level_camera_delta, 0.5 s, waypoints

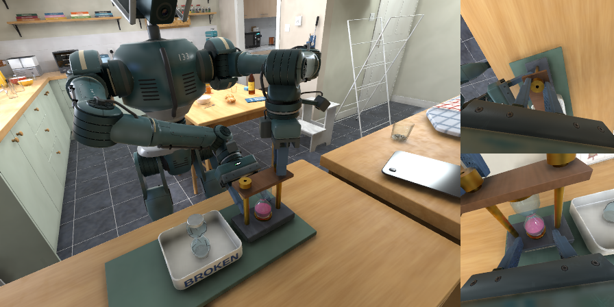R 36 391 430, 41 55 -73, -87 0 -49, 61. L 93 280 427, -1 100 0, 0 0 -100, 26. Base. Camera 437, -3 49 87, 100 7 0

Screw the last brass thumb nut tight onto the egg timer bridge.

R500501499 L501501499500522500491 B500500500
